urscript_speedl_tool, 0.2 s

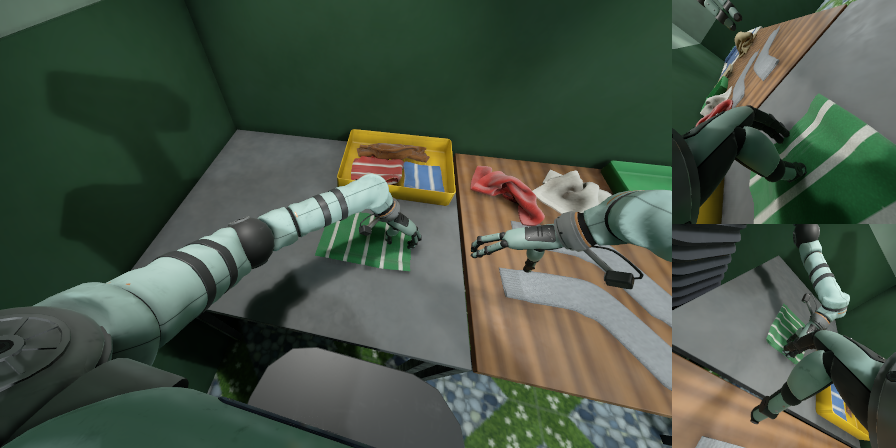R 326 460 231, 0 100 0, -92 0 39, 81, tips 13 -10 103, 18 89 104, 4 90 105. L 162 588 353, 1 100 -1, -98 1 22, 42, tips 13 -12 104, 17 -67 105, 3 -66 105. Base. Head 14 49. Camera 1382, -2 81 58, 100 3 0

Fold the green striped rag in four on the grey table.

speedl(in_tool([0.000, 0.000, 0.000, 0.00, 0.00, 0.00]), a=5) # right
rq_move(0) # right
set_thumb([0.000, 0.000, 0.000]) # right
set_index([0.000, 0.000, 0.000]) # right
set_middle([0.000, 0.000, 0.000]) # right
speedl(in_tool([0.000, -0.001, 0.003, 0.00, 0.00, 0.00]), a=5) # left
rq_move(129) # left
set_thumb([0.000, -0.013, -0.001]) # left
set_index([0.000, 0.005, 0.000]) # left
set_middle([0.000, 0.006, -0.001]) # left
set_base([0.000, 0.000, 0.00])
set_head([0.00, 0.00])
